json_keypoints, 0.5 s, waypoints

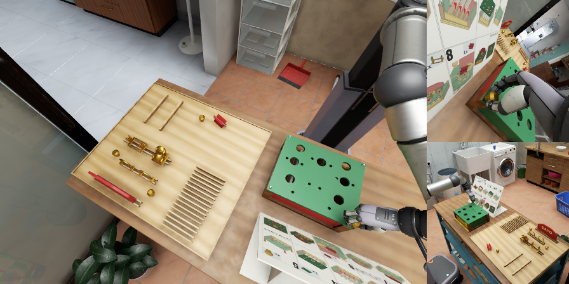R 549 -174 117, 0 0 -100, -22 -98 0, 19, tips 12 23 105, 20 53 105, 6 55 105, -8 35 49. Base. Camera 722 -517 748, -46 -14 -88, -24 97 -3
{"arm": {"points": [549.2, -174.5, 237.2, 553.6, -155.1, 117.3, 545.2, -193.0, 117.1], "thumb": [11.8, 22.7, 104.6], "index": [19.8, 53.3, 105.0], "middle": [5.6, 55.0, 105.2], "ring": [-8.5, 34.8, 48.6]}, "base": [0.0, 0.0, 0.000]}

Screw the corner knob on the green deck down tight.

{"arm": {"points": [547.2, -173.6, 237.2, 555.7, -165.2, 117.2, 538.5, -181.7, 117.2], "thumb": [12.2, 35.9, 100.9], "index": [19.2, 49.0, 103.7], "middle": [5.4, 50.2, 103.7], "ring": [-8.5, 35.7, 46.7]}, "base": [0.1, -0.1, 0.000]}
